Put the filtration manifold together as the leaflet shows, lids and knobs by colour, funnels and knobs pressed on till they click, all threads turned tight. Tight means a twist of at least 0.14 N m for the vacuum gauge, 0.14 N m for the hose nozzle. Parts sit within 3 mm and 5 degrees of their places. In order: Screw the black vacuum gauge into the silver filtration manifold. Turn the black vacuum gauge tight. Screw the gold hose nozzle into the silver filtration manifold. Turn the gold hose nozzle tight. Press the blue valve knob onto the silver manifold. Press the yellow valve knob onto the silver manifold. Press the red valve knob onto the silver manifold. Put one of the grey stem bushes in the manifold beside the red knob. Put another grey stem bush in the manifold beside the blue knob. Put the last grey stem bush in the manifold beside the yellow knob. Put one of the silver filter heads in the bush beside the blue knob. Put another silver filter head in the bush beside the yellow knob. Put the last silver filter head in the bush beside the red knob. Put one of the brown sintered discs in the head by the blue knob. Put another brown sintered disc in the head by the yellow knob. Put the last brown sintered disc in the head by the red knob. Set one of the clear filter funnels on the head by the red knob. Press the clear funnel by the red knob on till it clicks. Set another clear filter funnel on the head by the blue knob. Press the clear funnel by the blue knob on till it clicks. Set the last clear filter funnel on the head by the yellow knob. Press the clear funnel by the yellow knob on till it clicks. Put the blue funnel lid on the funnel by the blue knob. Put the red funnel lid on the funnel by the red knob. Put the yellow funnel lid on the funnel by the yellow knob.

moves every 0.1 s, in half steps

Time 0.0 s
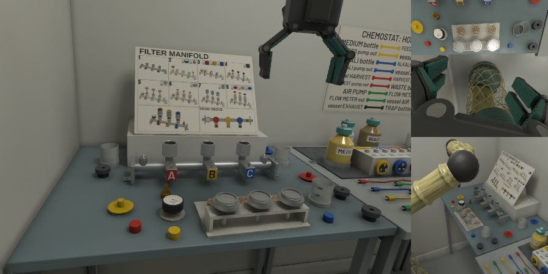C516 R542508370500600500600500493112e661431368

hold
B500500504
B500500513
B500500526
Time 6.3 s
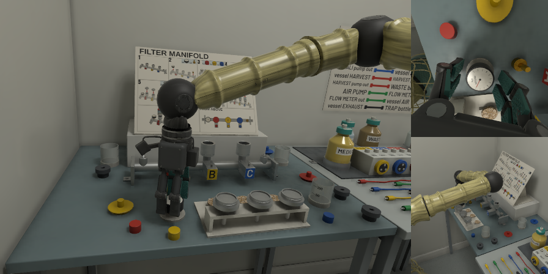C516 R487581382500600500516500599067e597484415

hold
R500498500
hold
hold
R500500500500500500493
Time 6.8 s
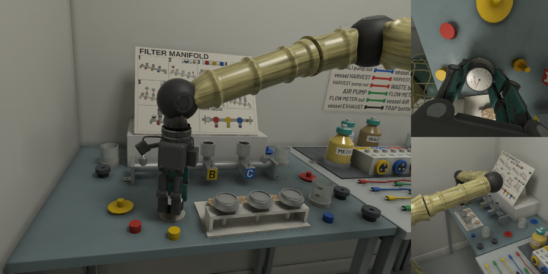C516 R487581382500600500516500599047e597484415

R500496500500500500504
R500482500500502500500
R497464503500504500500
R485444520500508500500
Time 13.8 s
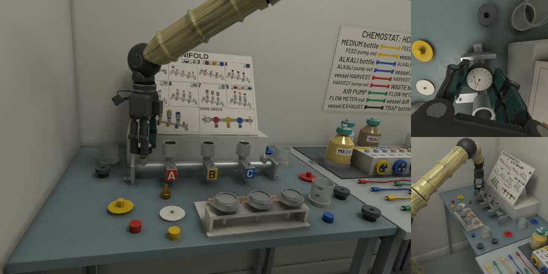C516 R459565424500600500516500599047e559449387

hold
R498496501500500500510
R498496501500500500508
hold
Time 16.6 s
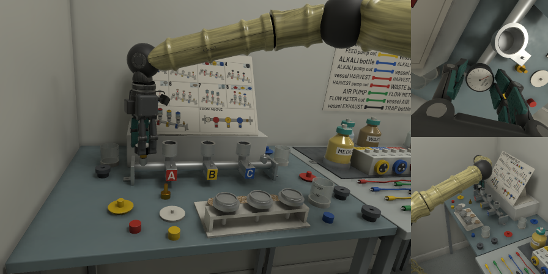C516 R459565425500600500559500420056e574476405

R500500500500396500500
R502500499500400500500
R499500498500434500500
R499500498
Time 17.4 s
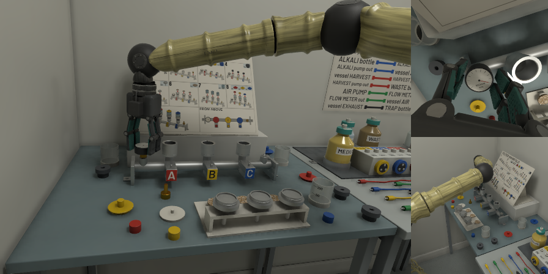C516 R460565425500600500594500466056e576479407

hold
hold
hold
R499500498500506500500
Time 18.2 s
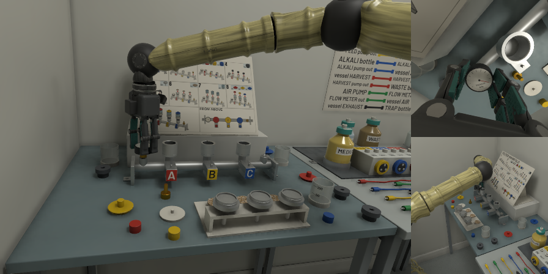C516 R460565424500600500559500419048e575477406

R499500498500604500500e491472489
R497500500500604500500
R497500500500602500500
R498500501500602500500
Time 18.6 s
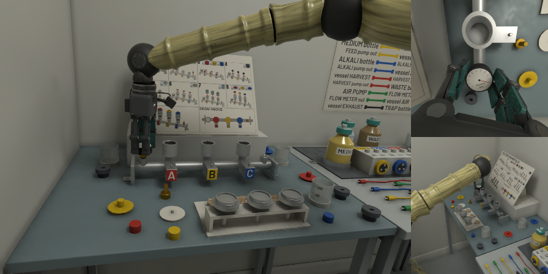C516 R460565424500600500485500401048e573472404

R498500501500604500500
R498500501500604500500
R498500501501602502500
R498500501501602502500
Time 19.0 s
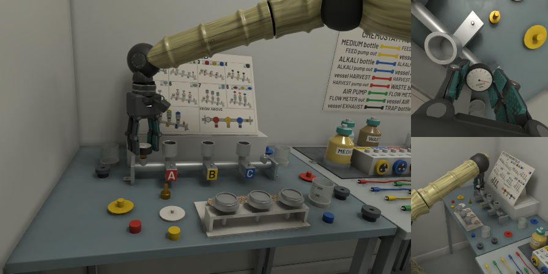C516 R459565424500600500420500441048e571467402

R498500501500604500500
R498500501500606500500
R498498501501608502500
R498498501501608502500e482466478
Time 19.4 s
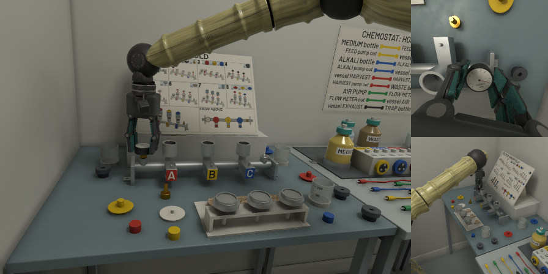C516 R459565424500600499402500518048e568462399

R498498501500608500500
R500498500501608502500
R500498500503608500500
R500498500502608499500
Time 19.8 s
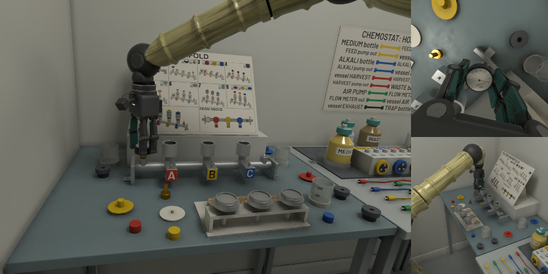C516 R459565424500600499446501584048e564456394

R500498500500608500500
R500498500500608500500e472468466
R500498500502592499500
R500498500502550499500
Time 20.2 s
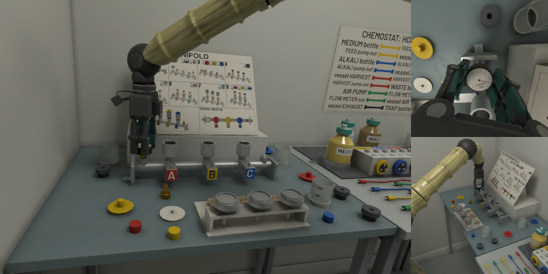C516 R459565424500600500514500599048e559450387

hold
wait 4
R501496502
hold
hold
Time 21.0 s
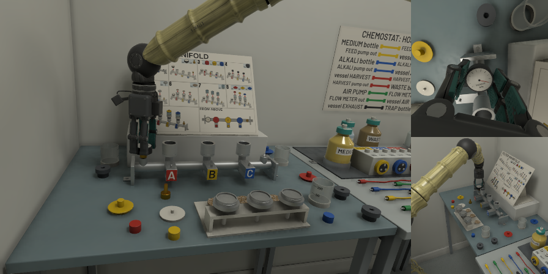C516 R459565424500600500516500599048e559449387

R501496502500500500510
R501496502500500500508
hold
R500500497502500499500
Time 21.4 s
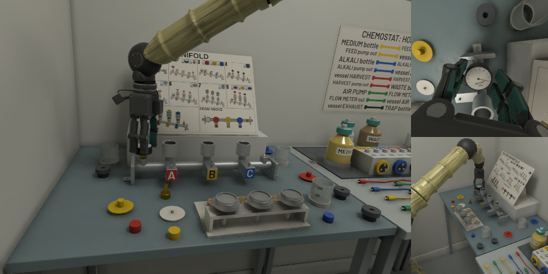C516 R460565425500600500516501599056e559449387

R500500497502494499500
R499500498500480500500
R500502500500458500500
R500502500500426500500
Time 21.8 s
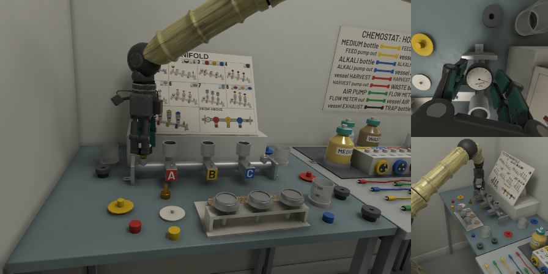C516 R459565425500600500499500600056e560450388

R500500500500404500500
R501500502500398500500
R500500500500396500500
R500500500500396500500
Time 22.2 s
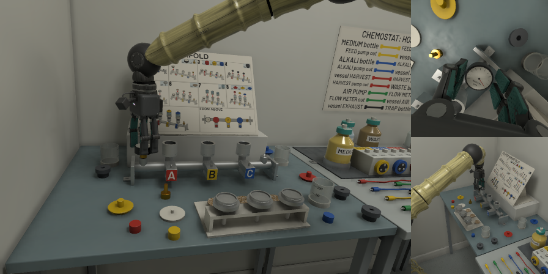C516 R459565425500600500431500572056e565456394

R502500499500396500500
R502500499500396500500
R500502500500396500500
R498500501500394500500e511522514
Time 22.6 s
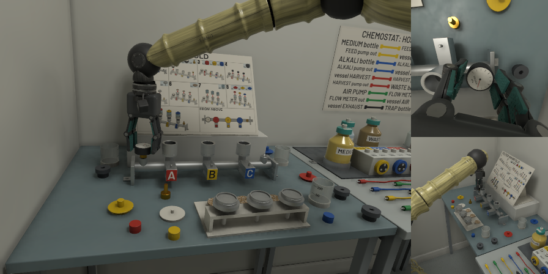C516 R460565425500600500400500501056e569463399

R499500498500394500500
R500498497500396500500
R502500499500396500500
R500502500500396500500
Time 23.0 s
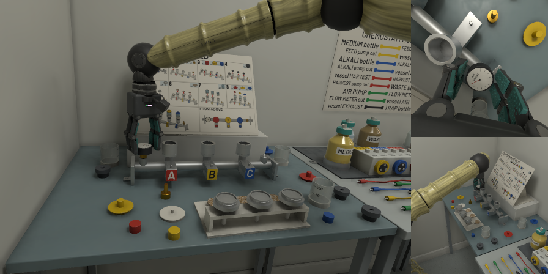C516 R460565425500600500429500429056e572468402

R499500498500396500500
R500500500500396500500
R500500500500396500500
R500500500500396500500
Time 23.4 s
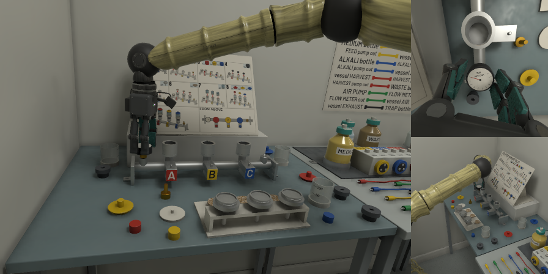C516 R460565425500600500501500400056e574473405

R499500498500394500500
R500500500500394500500
R502500499500396500500
R500500500500396500500
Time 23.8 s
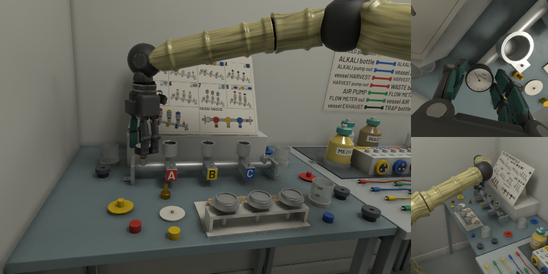C516 R460565425500600500572500431056e576478407

R499498498502412499500
R499500498502452499500
hold
hold
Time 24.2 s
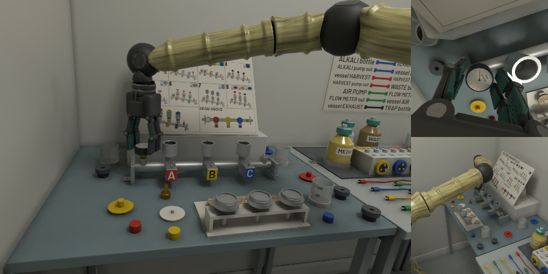C516 R459565425500600500594500466056e576480407

hold
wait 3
R500502500
hold
hold
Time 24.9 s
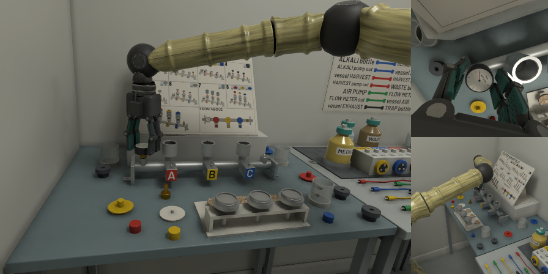C516 R459565425500600500594500465056e576480407

hold
R500498497500500500486
hold
hold
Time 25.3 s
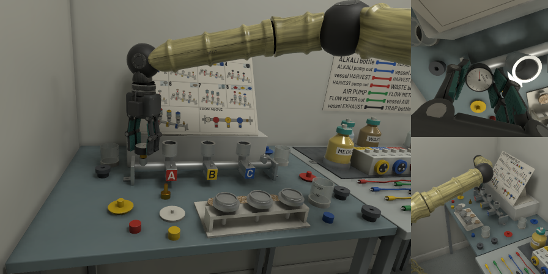C516 R459565424500600500594500465048e576480407

R500500500
R500500500500516500500
R500500500500556500493e495482494
R500500500498590501504
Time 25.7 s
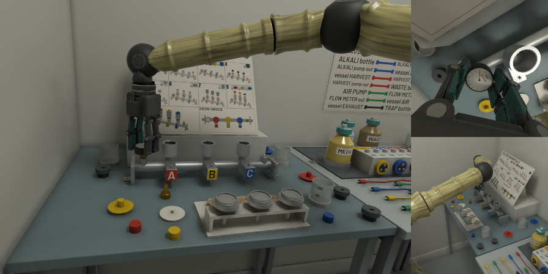C516 R459565424501600500580500441047e575478406

R500500500501602502500
R500500500501602502500
R500500500501602502500
R500500500501602502500
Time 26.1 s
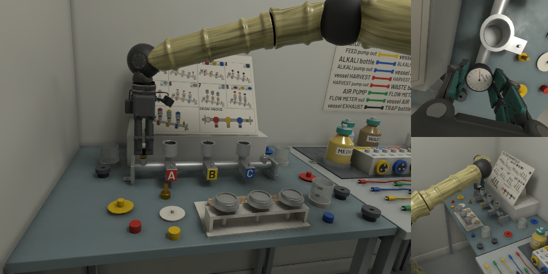C516 R459565424500600500515500401048e574474405

R500500500501602502500
R500500500501602502500
R500500500500604500500
R498498501500604500500
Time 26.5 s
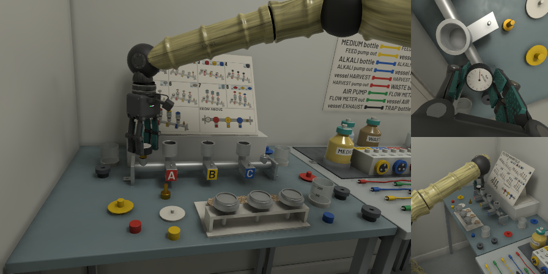C516 R459565424500600500441500419048e572470403

R500498500500602500500
R500498500500602500500
R500498500500604500500e486470483
R500498500500606500500
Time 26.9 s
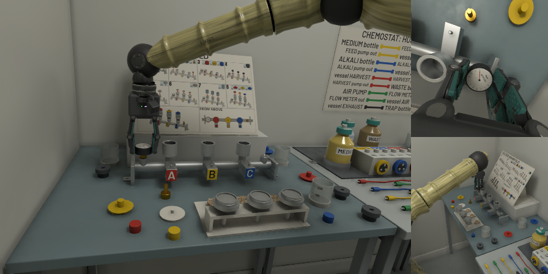C516 R459565424500600499401500484048e570465400

R500498500500608500500
R500498500500608500500
R500498500500608500500
R500498500502608499500
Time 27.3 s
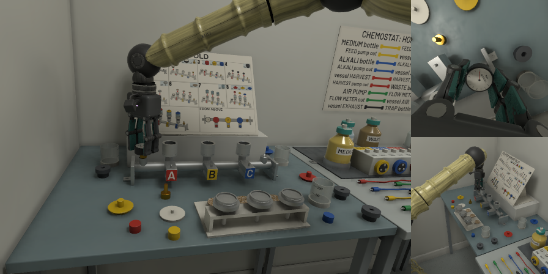C516 R459565424500600499421500562048e567459396

R500498500502608499500
R500498500500608500500e476466470
R500498500500608500500
R500498500502606499500
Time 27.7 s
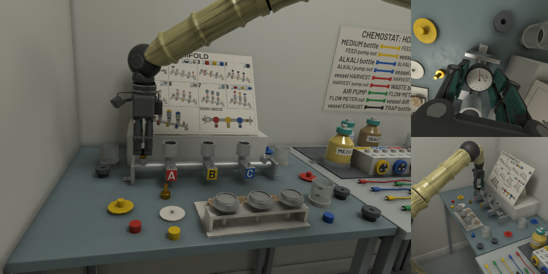C516 R459565424500600500492500600048e562452391

R500498500502574499500
R500498500500530500500
R501498502500506500500
hold
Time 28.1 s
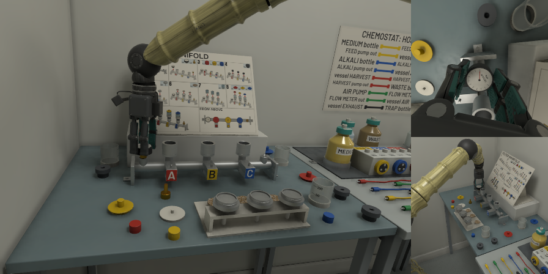C516 R459565424500600500515500599048e559450388

R500498500502500499510
R500498500502500499508
R500498500
hold
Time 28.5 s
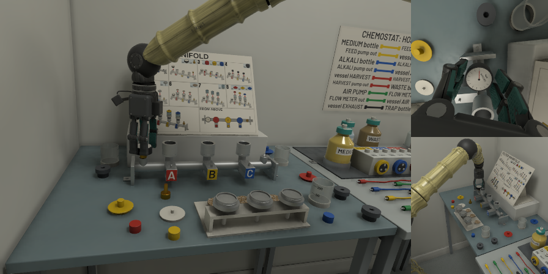C516 R459565425500600500515500599056e559450388

hold
R499500498500488500500
R500500500500472500500
R500502500500446500500
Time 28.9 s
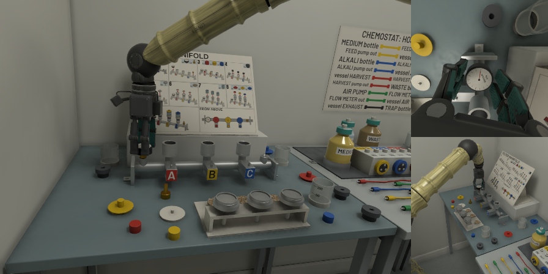C516 R459565425500600500500500600056e560450388

R502502499500416500500
R502500499499400498500
R500500500500396500500
R500500500500394500500
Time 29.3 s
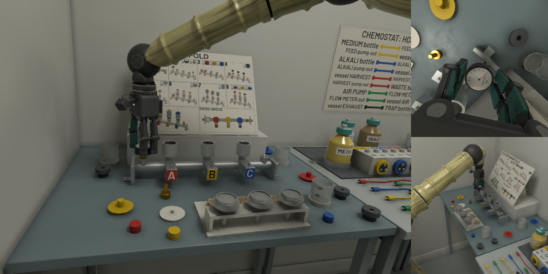C516 R459565425500600500432500573056e565456394

R500500500500394500500
R500500500500396500500
R500502500500396500500e513524516
R500500500500396500500
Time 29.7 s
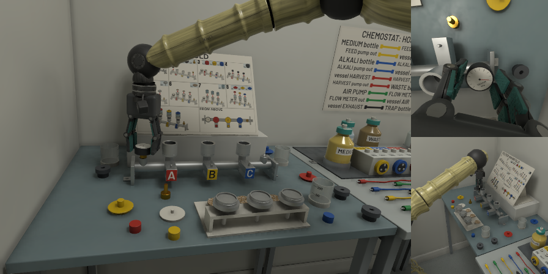C516 R459565425500600500400500502056e569462399

R499500498500396500500
R500500497500396500500
R500500500500394500500
R500500500500394500500
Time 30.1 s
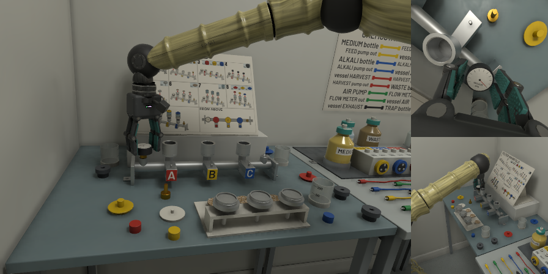C516 R459565425500600500429500429056e572468402

R500498500500396500500
R502500499502396499500
R500500500500396500500
R499500498500396500500
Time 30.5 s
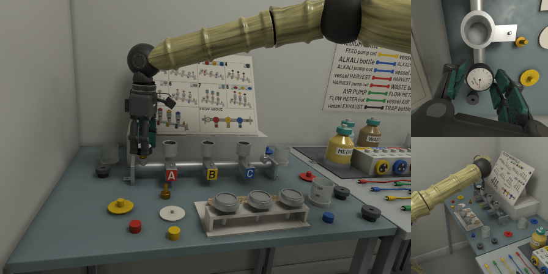C516 R459565425500600500501500400056e574473405

R500502500500394500500
R500500500500394500500
R500500500500396500500
R500500500502396499500e503510503
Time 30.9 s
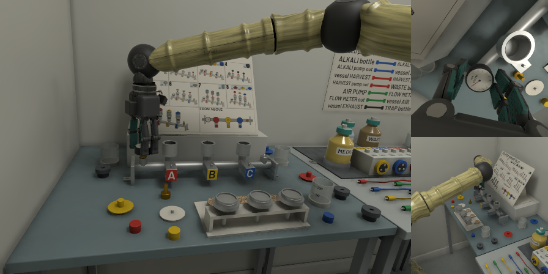C516 R459566425500600500572500431056e575478406

R499498498502396499500
R500498497500426500500
hold
R500500500500494500500
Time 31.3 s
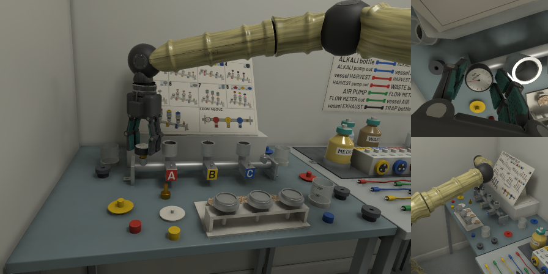C516 R460565425500600500595500467056e576480407

hold
hold
R500500500500502500486
hold
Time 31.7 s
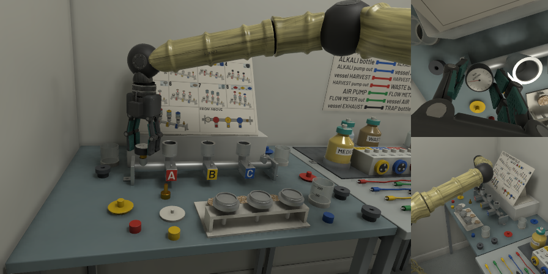C516 R459565425500600500594500467048e576480407

hold
hold
hold
R500500500500530500493
R500500500500572500504
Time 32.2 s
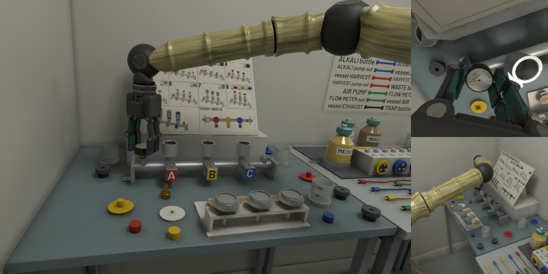C516 R459565425500600500591500459048e576479407

R499500498500596500500
R499500498500600500500
R499500498500600500500
R500500500500600500500
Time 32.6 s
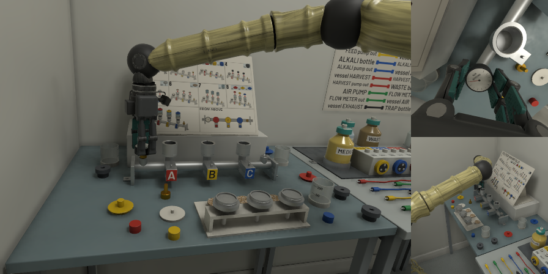C516 R460565425500600500539500408048e574476406

R500500500500602500500
R498500501500606500500
R498500501501606502500
R498500501501606502500e491474489
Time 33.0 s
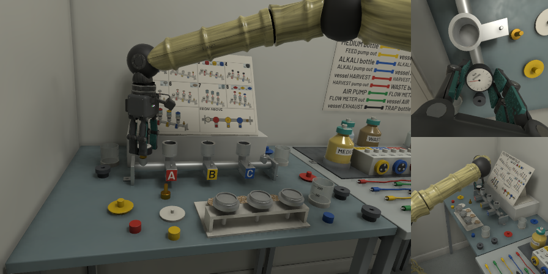C516 R460565424501600500462500407048e573472404

R498500501501606502500
R498498501501606502500
R498498501501606502500
R498498501501606502500e486470483
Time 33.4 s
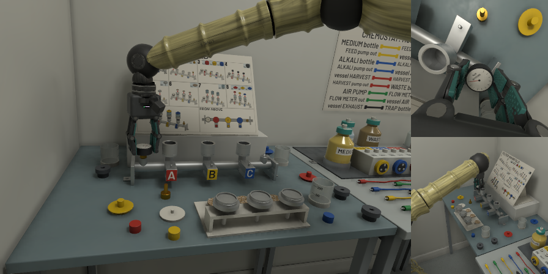C516 R460565424501600500407500463048e571466401

R498498501501606502500
R500498503501606502500
R500498503501600502500
R500498503501584502500
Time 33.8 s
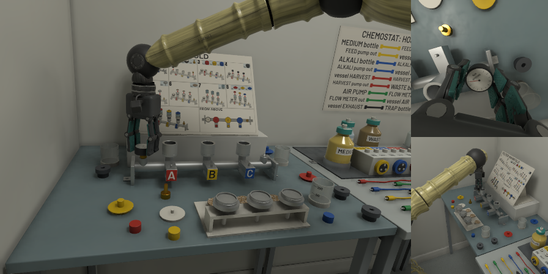C516 R459565424501600499408501540048e567461397

R500498503501564502500
R501498502501550502500
R501498502503536500500
hold
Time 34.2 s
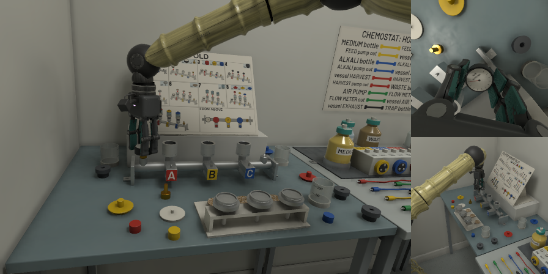C516 R459566424500600499430501572048e566458395

hold
R501498502501502502500
hold
hold
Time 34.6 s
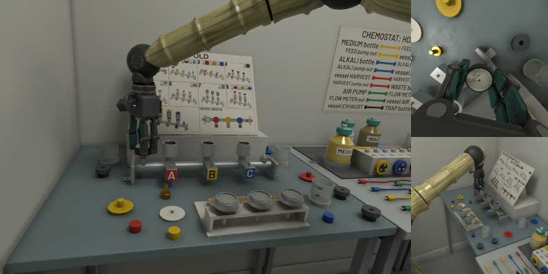C516 R459566424500600499432501573048e566458395

R501498502503500500510
R501498502503500500509
hold
R500500500500500500500
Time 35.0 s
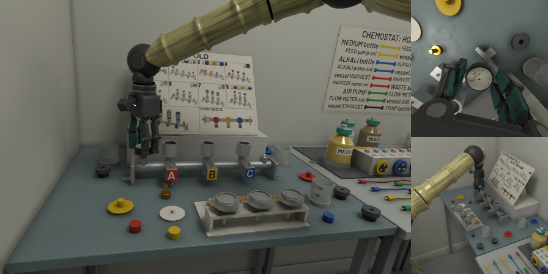C516 R460565425500600500432500573057e566457395

hold
hold
hold
R500494500500462500500
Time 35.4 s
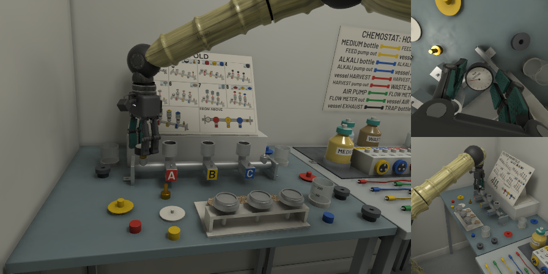C516 R459565425500600500429500571057e566458395

R500488500500422500500
R500482500500408500500e516510513
R500478497500408500500
R499468498500408500500
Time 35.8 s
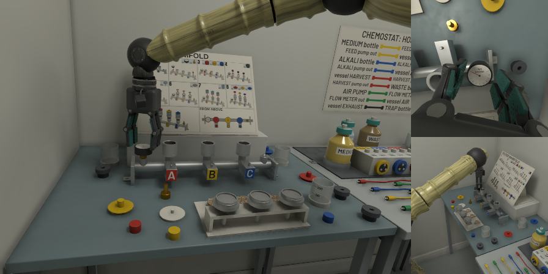C516 R459561424500600500400500509057e569460398

R500464497500410500487
R508464491500410500500
R516468482502408499500
R521476475500408500500
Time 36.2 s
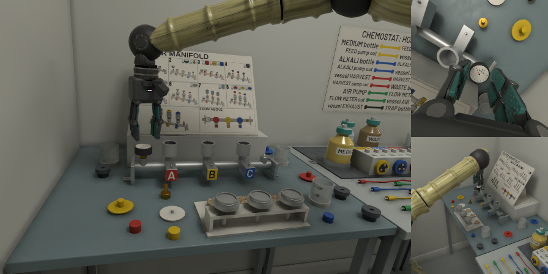C516 R462554422500600501418500443044e575460401

R525486470499408498500
R528494467499410498500
R529496466500410500500
R529500466500408500500
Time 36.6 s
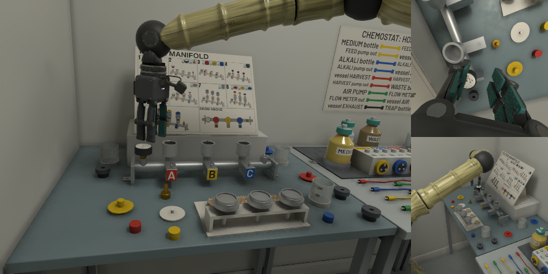C516 R468552415499600501473500404044e583460405

R529502466499408498500
R528506467499410498500
R528510467500410500500
R526514469500408500500
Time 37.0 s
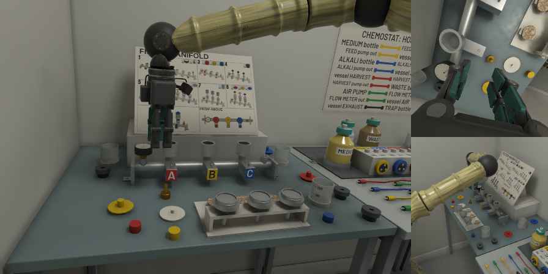C516 R474554408499600501541501409044e590463408

R525520470500408497500
R521528475500408497500
R517534479499408498500
R513538484499410498500
